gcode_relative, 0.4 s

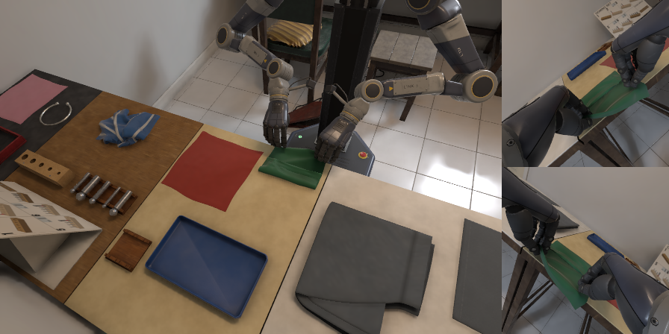R 459 -63 31, 30 19 -93, 91 22 34, 0, tips 14 41 125, 21 50 126, 4 49 126, -12 49 121, -27 51 109. L 461 63 30, 30 -19 -93, -91 23 -34, 0, tips 14 -40 125, 21 -51 126, 4 -49 124, -12 -47 121, -28 -49 109. Base. Camera 1055 191 800, -49 -33 -81, -44 89 -9

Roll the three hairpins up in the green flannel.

T1 G91 G1 X2.9 Y-0.4 Z7.2 A-1.3 B4.8 C0.7 S0.0
T1 M100 (thumb) -0.2 0.9 -0.1
T2 G91 G1 X3.0 Y0.5 Z7.1 A1.3 B4.7 C-0.4 S0.0
T2 M100 (thumb) 0.3 -1.1 -0.5
T2 M100 (index) -0.5 0.9 -0.3
